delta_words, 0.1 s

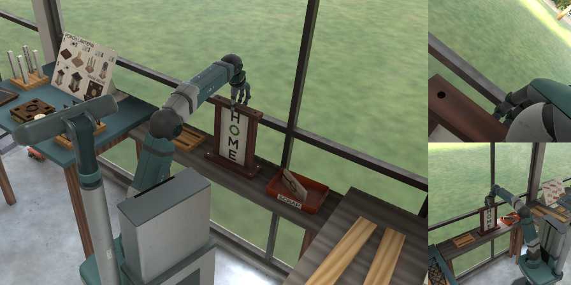R 117 823 1367, -11 99 -5, 64 11 76, 34, tips 14 18 127, 24 67 125, 3 68 123. Base. Camera 1118, 2 59 80, 100 -3 0

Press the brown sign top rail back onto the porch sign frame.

R down 2 tipaway 0 close 15t501533493i499486496m501486494
